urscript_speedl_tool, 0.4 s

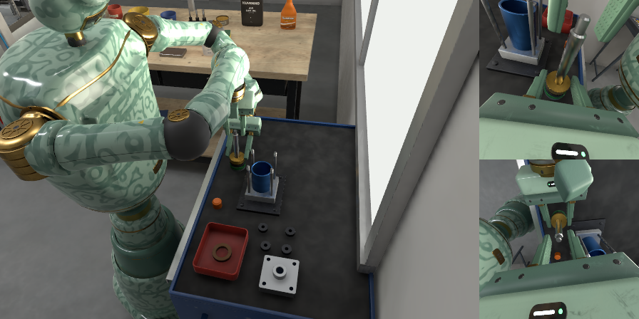R -45 648 761, 0 100 0, 100 0 -9, 32. L -45 745 763, -20 47 -86, -98 -1 22, 46. Base. Camera 795, -4 71 70, 100 5 0

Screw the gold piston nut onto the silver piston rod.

speedl(in_tool([0.000, -0.001, 0.065, 0.00, 0.00, 0.00]), a=5) # right
rq_move(180) # right
speedl(in_tool([0.000, 0.000, 0.000, 0.00, 0.00, 0.00]), a=5) # left
rq_move(171) # left
set_base([0.000, 0.000, 0.000])
